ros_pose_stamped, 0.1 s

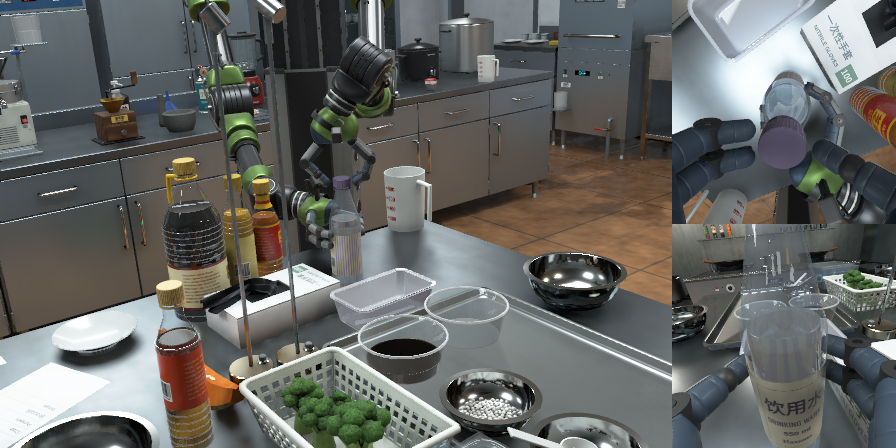R 647 234 114, 76 63 -16, 64 -77 1, 52, tips 0 -32 144, 12 37 146, -12 37 146. L 649 234 216, -1 5 -100, 15 -99 -5, 41, tips 0 30 129, 12 -29 131, -12 -29 131. Camera 1930 501 584, -92 -20 -32, -19 98 -6
right_pose: {position: {x: 0.6466, y: 0.2336, z: 0.1140}, orientation: {x: -0.715, y: -0.262, z: -0.610, w: 0.219}}
right_gripper: {position: 0.0524}
right_thumb: {thumb_x: 0.0000, thumb_y: -0.0325, thumb_z: 0.1436}
right_index: {index_x: 0.0115, index_y: 0.0373, index_z: 0.1463}
right_middle: {middle_x: -0.0115, middle_y: 0.0367, middle_z: 0.1463}
left_pose: {position: {x: 0.6493, y: 0.2337, z: 0.2159}, orientation: {x: -0.997, y: -0.075, z: 0.004, w: 0.026}}
left_gripper: {position: 0.0412}
left_thumb: {thumb_x: 0.0000, thumb_y: 0.0296, thumb_z: 0.1295}
left_index: {index_x: 0.0115, index_y: -0.0287, index_z: 0.1308}
left_middle: {middle_x: -0.0115, middle_y: -0.0286, middle_z: 0.1309}

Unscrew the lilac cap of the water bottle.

right_pose: {position: {x: 0.6455, y: 0.2324, z: 0.1080}, orientation: {x: -0.719, y: -0.260, z: -0.606, w: 0.219}}
right_gripper: {position: 0.0377}
right_thumb: {thumb_x: 0.0000, thumb_y: 0.0033, thumb_z: 0.1297}
right_index: {index_x: 0.0115, index_y: 0.0023, index_z: 0.1353}
right_middle: {middle_x: -0.0115, middle_y: 0.0027, middle_z: 0.1354}
left_pose: {position: {x: 0.6499, y: 0.2339, z: 0.2153}, orientation: {x: -0.997, y: -0.075, z: 0.004, w: 0.026}}
left_gripper: {position: 0.0317}
left_thumb: {thumb_x: 0.0000, thumb_y: 0.0253, thumb_z: 0.1294}
left_index: {index_x: 0.0115, index_y: -0.0244, index_z: 0.1308}
left_middle: {middle_x: -0.0115, middle_y: -0.0242, middle_z: 0.1309}
